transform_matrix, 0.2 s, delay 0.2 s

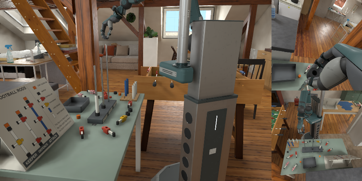R 395 443 473, -13 24 -96, 86 50 0, 19, tips 15 29 124, 21 64 125, 4 63 126. Base. Camera -910 760 504, 89 -36 -28, -37 -93 0
matrix: -0.483 0.865 -0.135 0.395 0.831 0.502 0.239 0.443 0.274 0.003 -0.962 0.473; gripper: 0.019; thumb: 0.015 0.029 0.124; index: 0.021 0.064 0.125; middle: 0.004 0.063 0.126
base: 0.000 0.000 0.000

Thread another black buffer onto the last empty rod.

matrix: -0.483 0.865 -0.138 0.393 0.832 0.502 0.236 0.444 0.273 -0.001 -0.962 0.458; gripper: 0.005; thumb: 0.016 0.040 0.121; index: 0.021 0.057 0.123; middle: 0.004 0.059 0.124
